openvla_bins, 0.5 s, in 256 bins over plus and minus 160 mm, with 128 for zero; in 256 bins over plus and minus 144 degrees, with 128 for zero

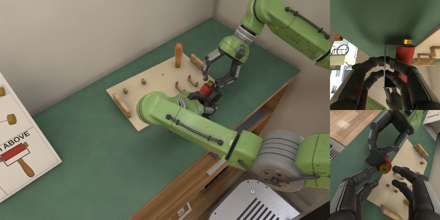R 156 -102 840, -50 74 44, -86 -47 -20, 33, tips 19 -25 147, 18 24 146, -18 24 147, -18 -24 146. L 138 -12 825, 65 -3 76, -58 -66 48, 0, tips 18 5 146, 18 -7 145, -18 -7 146, -18 5 146. Base. Camera 712, 1 -60 -80

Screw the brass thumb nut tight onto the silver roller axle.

119 127 121 149 97 109 66 128 128 128 128 128 128 128 128 128 128 128 128 128 128 128 128 128 128 0 128 128 128 128 128 128 128 128 128 128 128 128 128 128 128
